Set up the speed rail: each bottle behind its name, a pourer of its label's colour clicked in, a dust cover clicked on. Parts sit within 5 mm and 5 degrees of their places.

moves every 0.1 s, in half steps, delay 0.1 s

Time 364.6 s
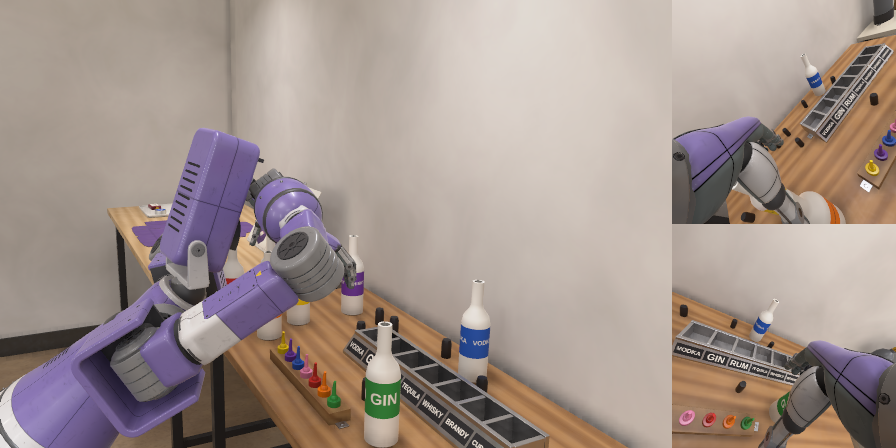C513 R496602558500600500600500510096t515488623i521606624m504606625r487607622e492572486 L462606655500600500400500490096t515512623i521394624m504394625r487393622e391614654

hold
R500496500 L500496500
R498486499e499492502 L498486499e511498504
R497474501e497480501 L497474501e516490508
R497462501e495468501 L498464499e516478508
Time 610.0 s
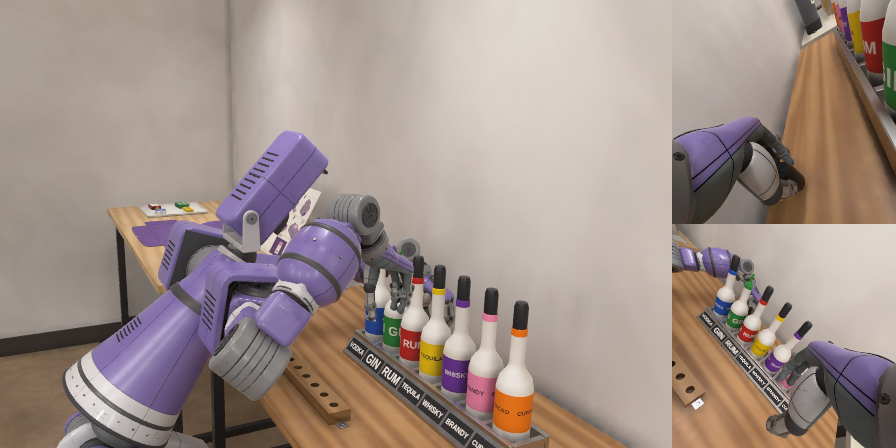C513 R527602519499600499574501568052t515514625i524581625m507581626r490541566e473600458 L574662651500600500417500555018t515473624i524439626m505440625r490459557e484631661

L486442493500504500500
L480430490500504500500r500499499
L475416487500504500500
L471402486499506502500
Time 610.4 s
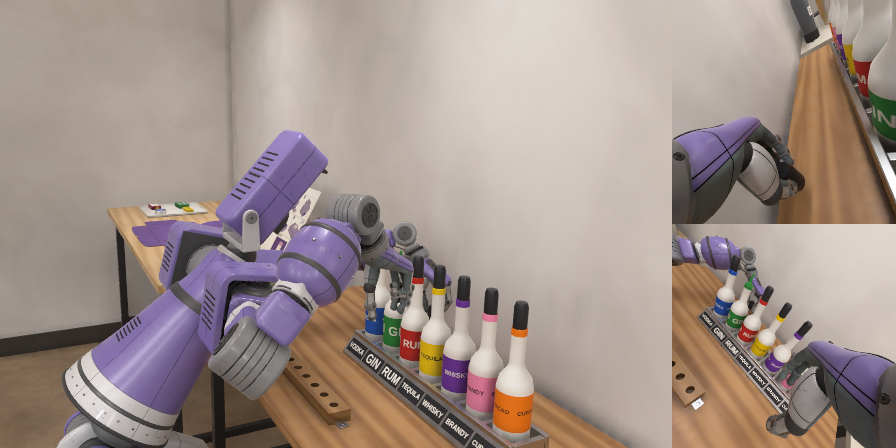C513 R527602519499600499574501568052t515514625i524581625m507581626r490541566e472600457 L571649649500600500418500557018t515473624i524439626m505440625r490457556e484626664

L470394485499506502500
L470394480500506500500
L467400477500506500500
L466402469500506500500
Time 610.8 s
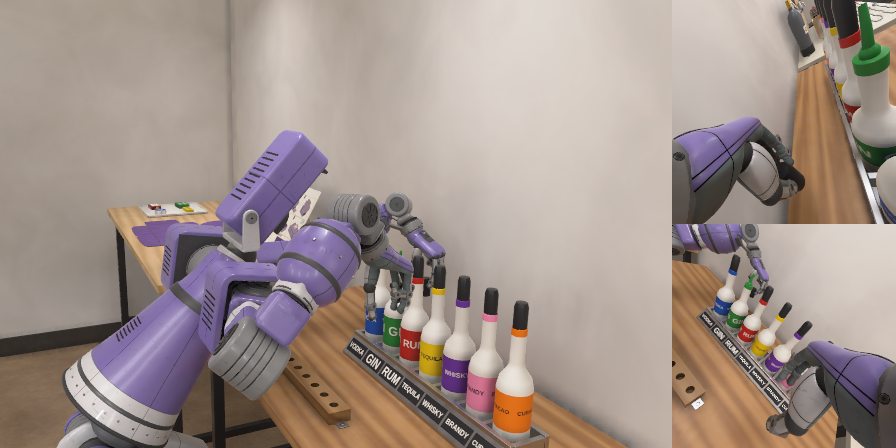C513 R527602519499600499574501568052t515514625i524581625m507581626r490541566e472600457 L564627646500600500420500561018t515473624i524439626m505440625r490457556e484617666

L464406461499506502500e499444502
L463410454499506502500e494442504
L459416448e495446502
L458420441500504500500e495448497
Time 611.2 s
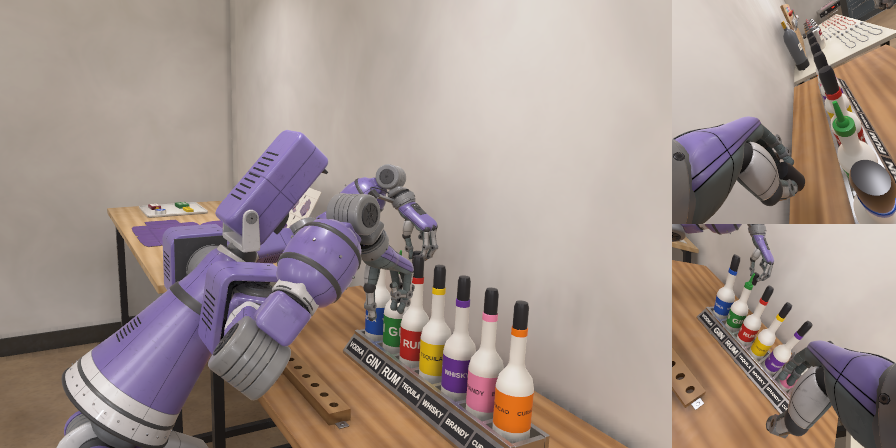C513 R527602519499600499574501568052t515514625i524581625m507581626r490541566e472600457 L555606636500600500423500564018t515473624i524439626m505440625r490457556e484604666

L457426434500508500500e493440496
L458434432500512500500e492440494
L463448436499514502500i497515494m500512494e492448489
L470460444499514502500e495462488
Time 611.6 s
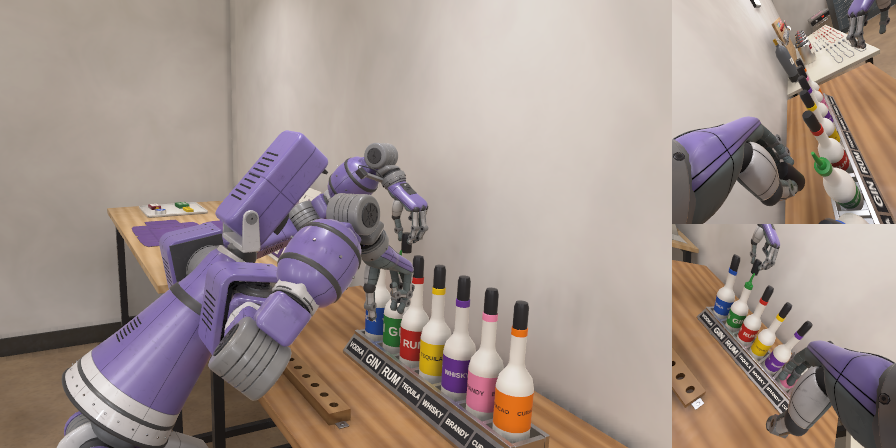C513 R527602519499600499574501568052t515514625i524581625m507581626r490541566e473600457 L547593624500600501427500569018t515473624i524439626m505440625r490457556e482594666

L477476457498512499500e496474494
L483486467498510499500e495478497
R500500500 L491494482499506502500
hold
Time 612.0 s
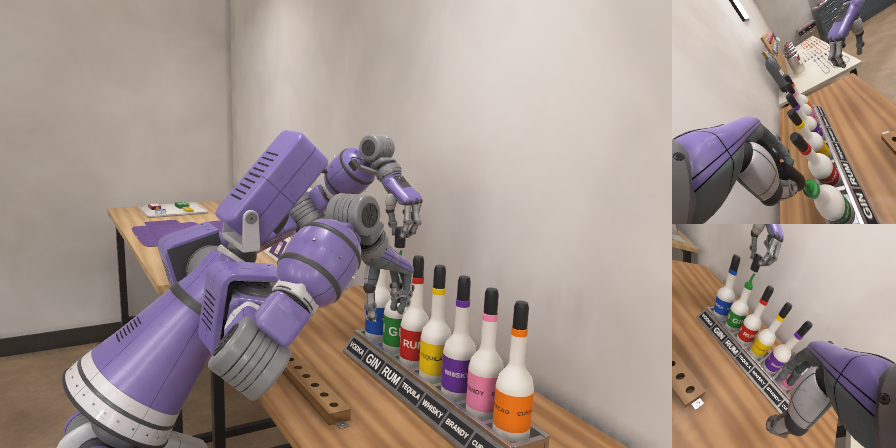C513 R527602519499600499574501568052t515514625i524581625m507581626r490541566e472600457 L543588615500600500433500574018t515473624i525440625m505440625r490457556e481587664

L500500500500502500500
hold
hold
L503510499
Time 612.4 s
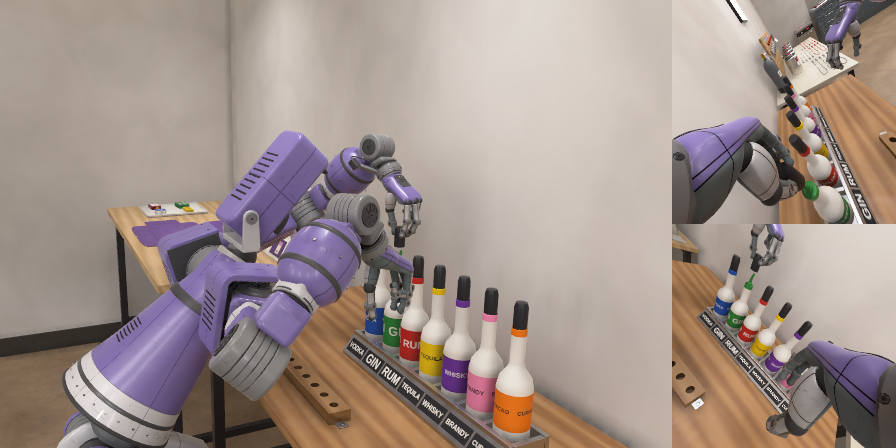C513 R527602519499600499574501568052t515514625i524581625m507581626r490541566e473600457 L543588615500600500434500575018t515473624i525440625m505440625r490457556e481587664

L505520498
L504534500
L502542501
L502542501
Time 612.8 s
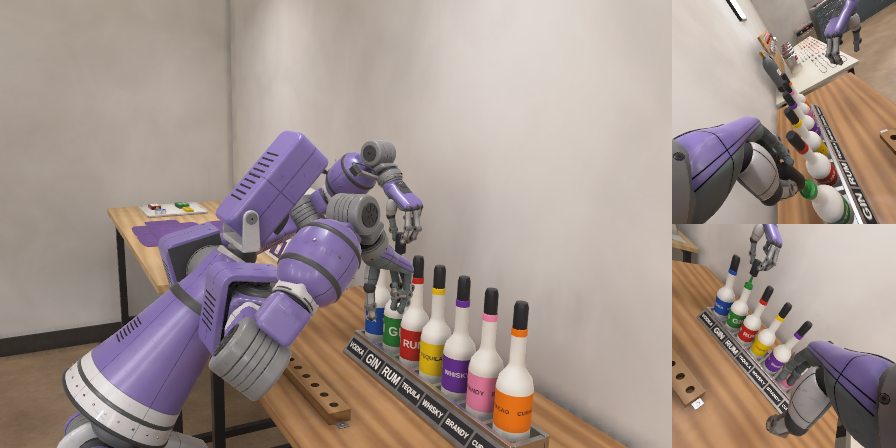C513 R527602518499600499574501568052t515514625i524581625m507581626r490541566e473600457 L544594615500600500434500575018t515473624i525440625m505440625r490457556e481591666

L502538501
L500528500
L500518500
L500510500t504473491i496515494
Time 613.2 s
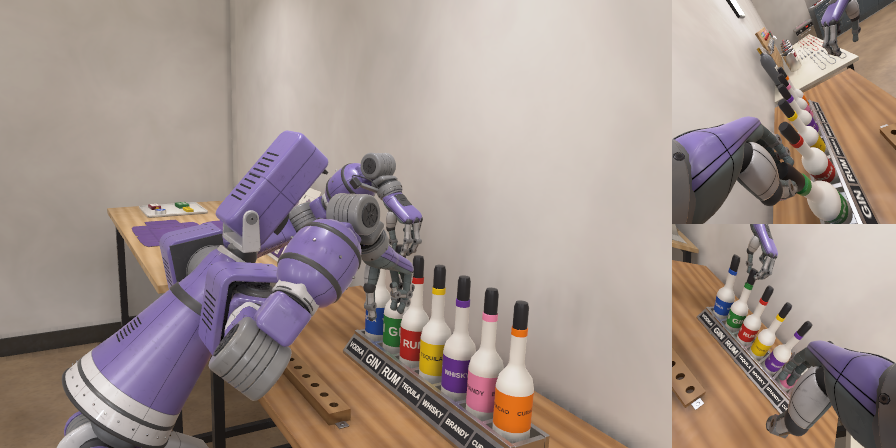C513 R527602519499600499574501568052t515514625i524581625m507581626r490541566e473600457 L544600615500600500434500575018t515473624i525440625m505440625r490457556e481595667

hold
L500500500
hold
L500502500t504471489m500512494
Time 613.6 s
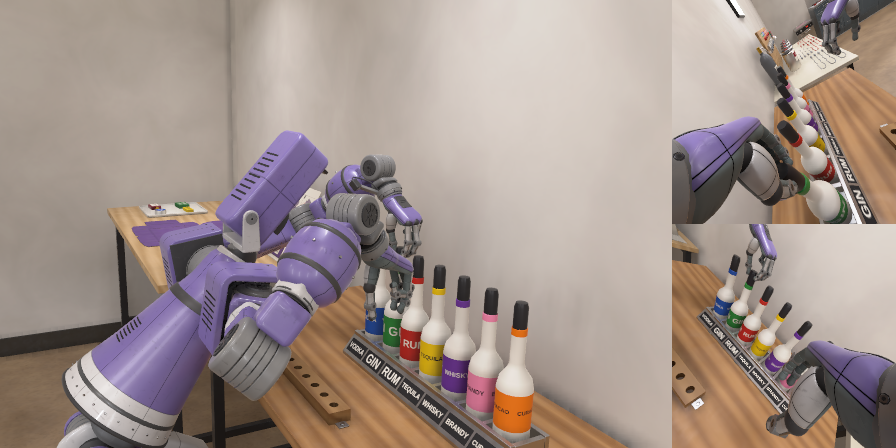C513 R527602518499600499574501568052t515514625i524581625m507581626r490541566e473600457 L544601615500600500434500575018t516473624i523439625m505440625r490457556e481596668

L500512500t504469488i498516493m500513494
L500522500i498517493
L500528500
L502532501t503469488i498515494m500514493
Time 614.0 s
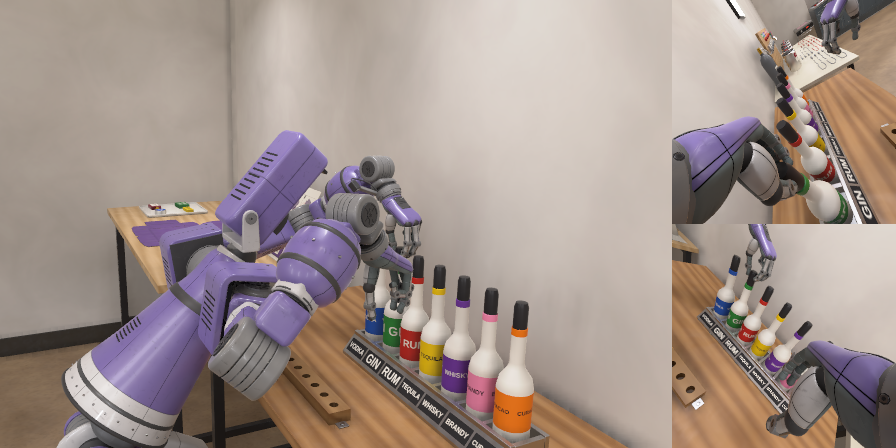C513 R526602518499600500574501568052t515514625i524581625m507581626r490541566e473600457 L543601614501600500434501575018t516473624i523440625m505440625r490457556e481597668

L504532502
L504526502
L502514501
L502502501
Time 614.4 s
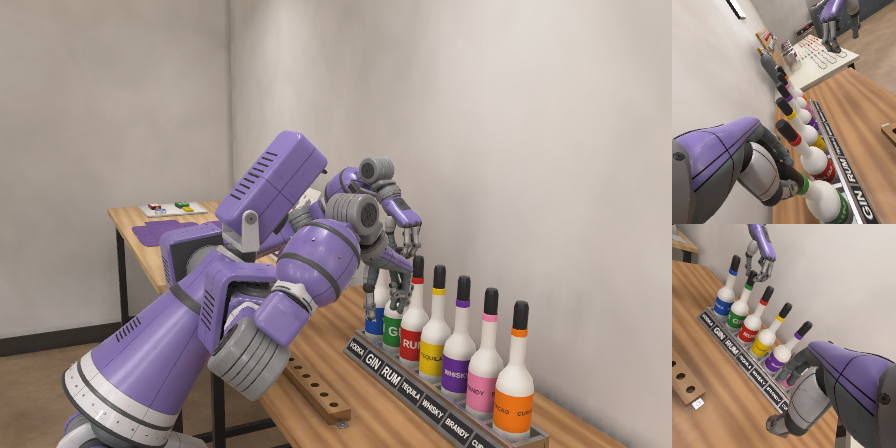C513 R526602518499600499574501568052t515514625i524581625m507581626r490541566e473600457 L544602614501600500434501575018t516473624i524441624m506440624r490457556e481597668

L502496501
L502492501
L500492500
hold
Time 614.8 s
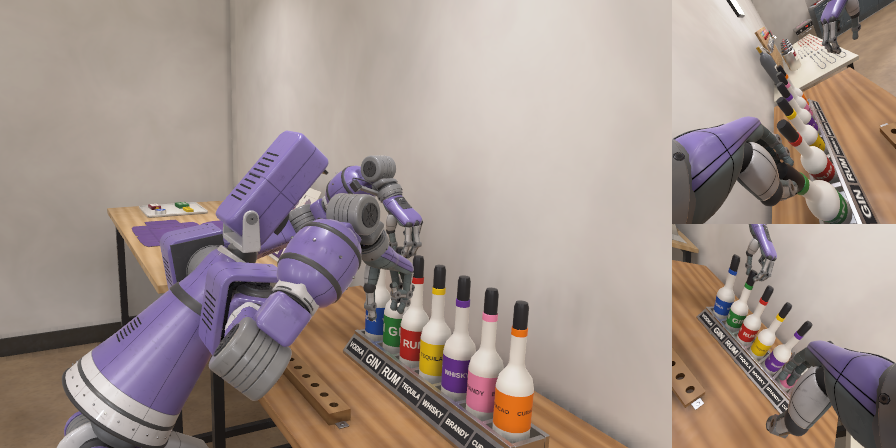C513 R527602518499600499574501568052t515514625i524581625m507581626r490541566e473600457 L544601615499600500434500575018t516473624i524441625m506440624r490457556e481597668

hold
hold
L500498500t502476492i498510496m499511495
L500500500t501492498i499504499m500504499
Lt500501500i500499500m500499500
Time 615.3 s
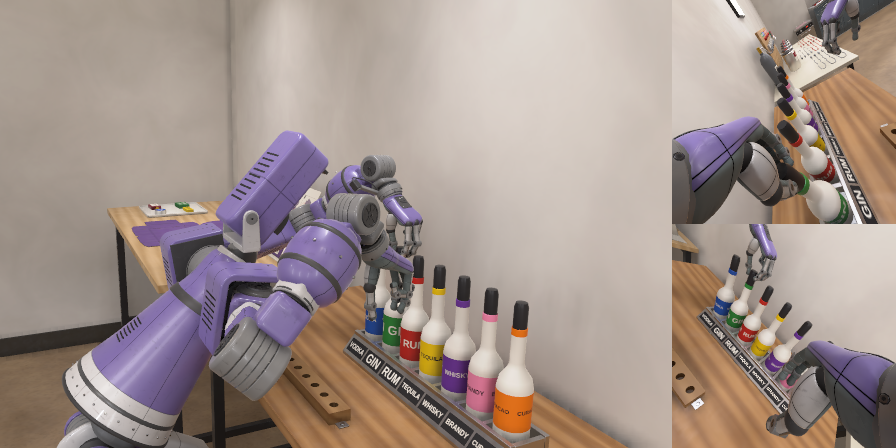C513 R527602519499600499574501568052t515514625i524581625m507581626r490541566e473600457 L544601615500600500434500575018t516473624i524440625m506440625r490457556e481596668

Lt500501500i500499500
Lt500501500i500498500m500498500
L500498500t500501500i500498500m500498500
L500490500t500504500i500493500m500493500r500501502
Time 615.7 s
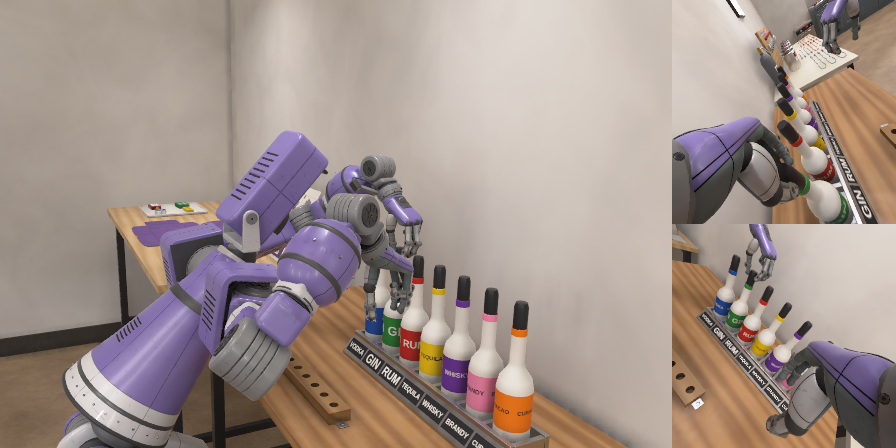C513 R527602519499600499574501568052t515514625i524581625m507581626r490541566e473600457 L544601615500600500434500575024t516476624i524438625m506437625r490457556e481596668

L500480500t500510499i500488500m500488500r500501505
L500472500t499516499i500483500m500483500r500503506e499478493
L497470501i500484500m500484500r500502506e498476495
L488470505500496500500t500506500r500501505e493478501
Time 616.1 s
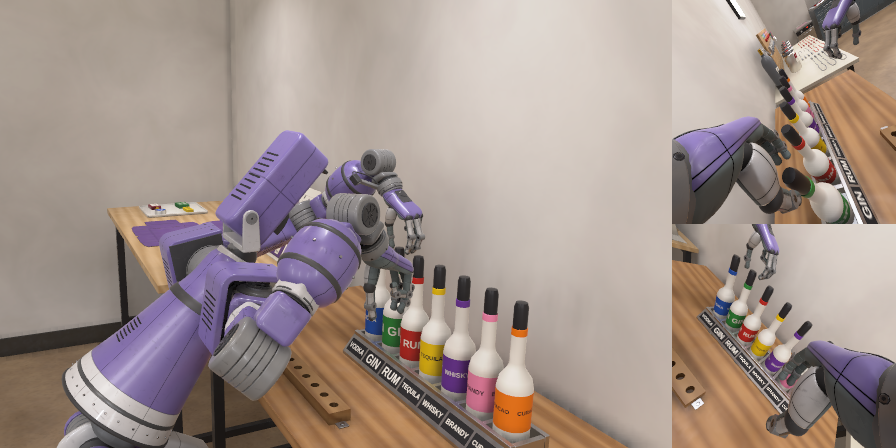C513 R527602518499600499574501568052t515514625i524581625m507581626r490541566e472600457 L544596615500600500434500575051t515488624i524423625m506423625r490459561e482594667

L478472513500492500500r500500504e485482512
L464474527500488500500i499499500
L452476534500486500500
L436478542500480500500
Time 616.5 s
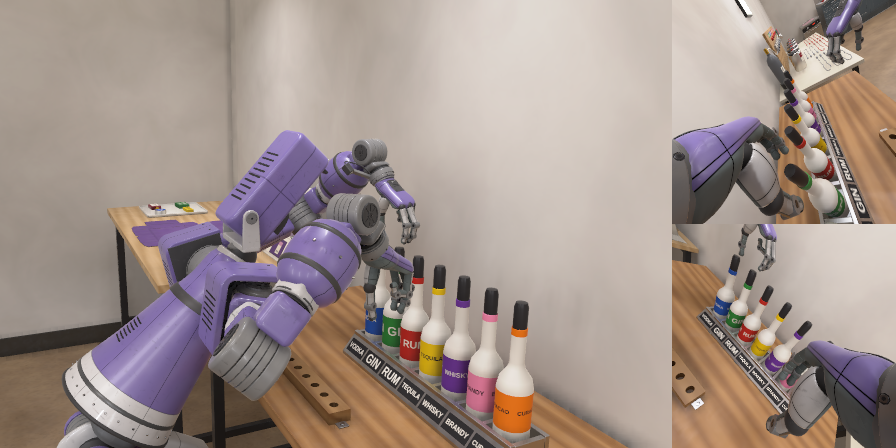C513 R527602518499600500574501568052t515514625i524581625m507581626r490541566e472600457 L537590619500600500428500570061t515492624i524416625m506416625r490460566e477590671

L424478549500476500500t500499500
L416478551500472500500
L414482551499470502500
L414486551499468502500
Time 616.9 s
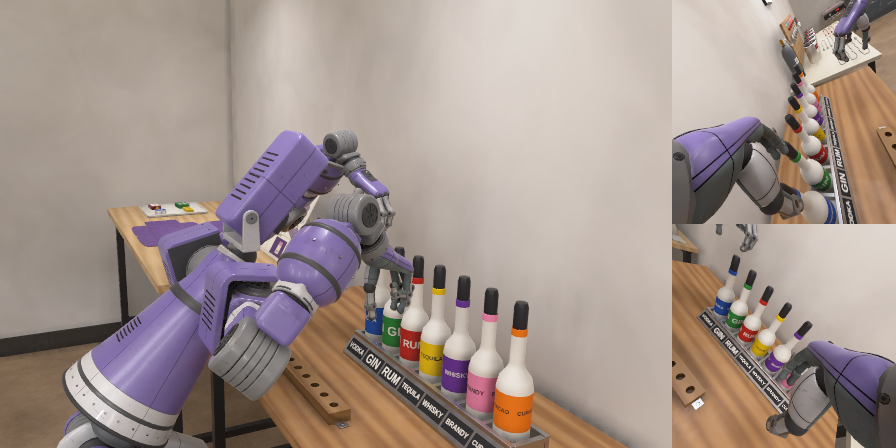C513 R527602519499600500574501568052t515514625i524581625m507581626r490541566e472600457 L522586628501600500418500557060t515491624i523416625m506416625r490460566e468590679

L414490551499470502500e423498546
L415492549499474502500
L415490549501476503500
L426490543502480501500
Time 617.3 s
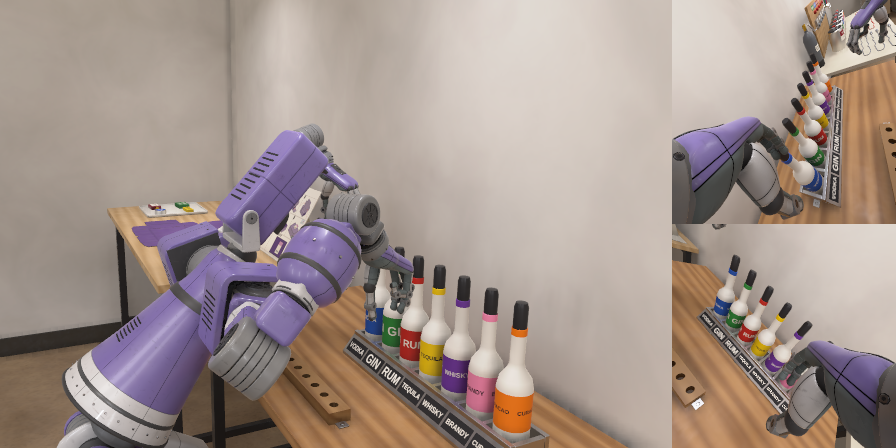C513 R527602519499600500574501568052t515514625i524581625m507581626r490541566e472600457 L504584639500600499408501538060t515491624i523416625m506416625r490460566e452589689

L440492535500486500500
L453494526499492502500
L466496519499496502500
L481498511502498501500
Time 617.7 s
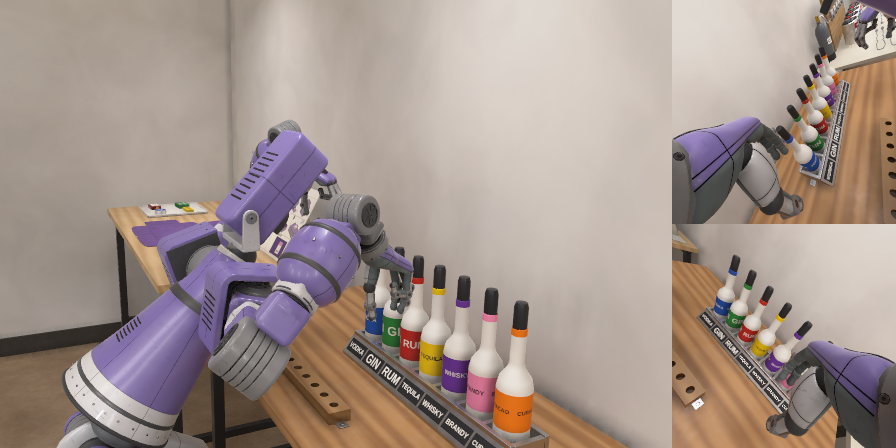C513 R527602519499600500574501568052t515514625i524581625m507581626r490541566e472600457 L492582646500600499404500529060t515491624i523416625m506416625r490460566e441590693

hold
hold
hold
hold
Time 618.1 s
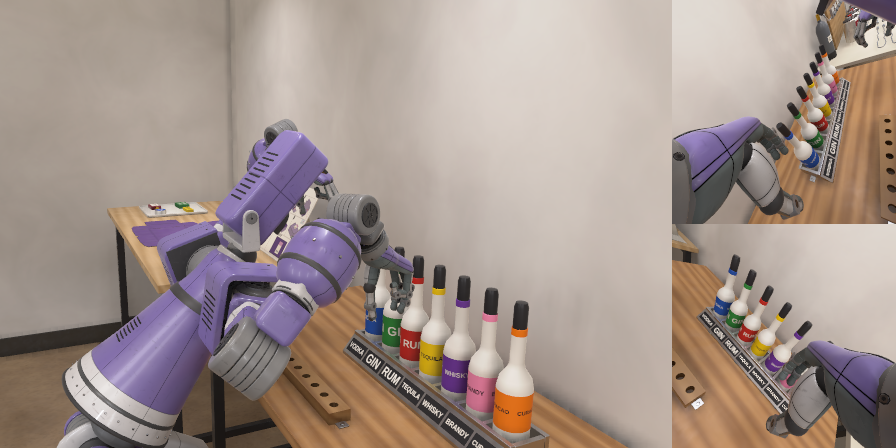C513 R527602518499600499574501568052t515514625i524581625m507581626r490541566e472600457 L490582647500600500404500529060t515491624i523416625m506416625r490460566e439590694

hold
hold
hold
hold
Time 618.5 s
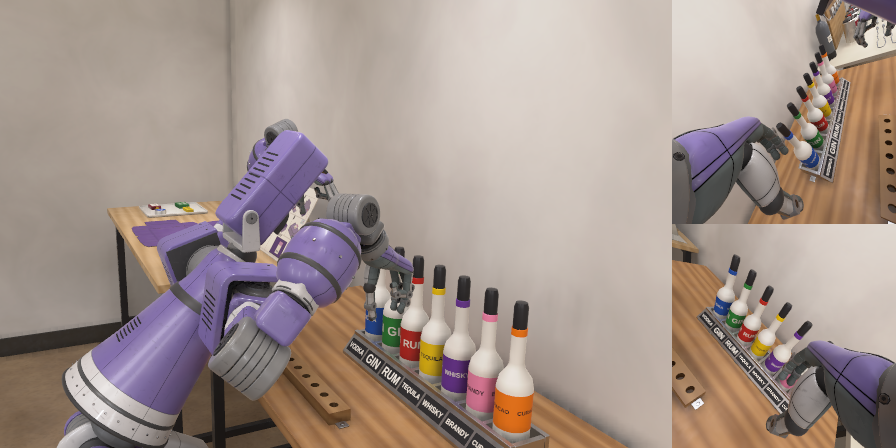C513 R527602518499600499574501568052t515514625i524581625m507581626r490541566e472600457 L490582647500600500404500529060t515491624i523416625m506416625r490460566e439590694

hold
hold
hold
hold
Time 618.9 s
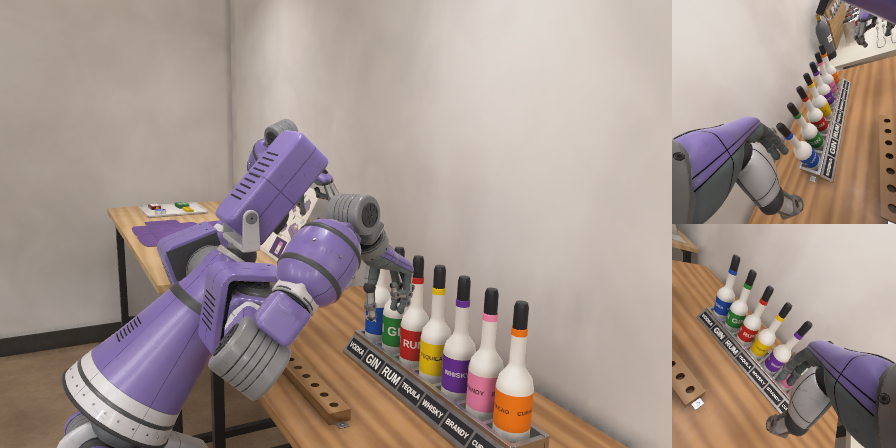C513 R527602518499600499574501568052t515514625i524581625m507581626r490541566e472600457 L490582647500600500404500529060t515491624i523416625m506416625r490460566e439590694

done
